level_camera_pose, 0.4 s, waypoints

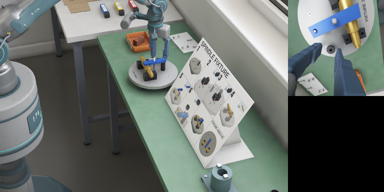R 45 1151 1766, -1 100 0, -93 -1 38, 39. Base. Camera 1235, 0 62 79, 100 0 0
R511788691499600500407499538039 B500500500

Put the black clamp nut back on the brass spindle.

R512791692499600500407499538036
